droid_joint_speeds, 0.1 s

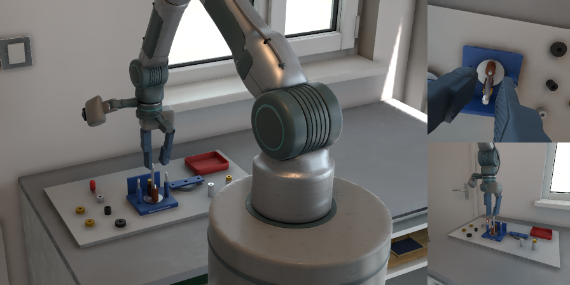R joints -5 50 100 0 30 12, 589 52 150, 0 0 -100, 13 99 0, 24. Torso joints 370. Base. Camera -914 680 977, 80 -43 -43, -47 -88 1

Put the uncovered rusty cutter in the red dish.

[0.01, 0.39, -0.15, 0.00, -0.24, -0.01, 0.74, 0.000, 0.000, 0.000, 0.00]
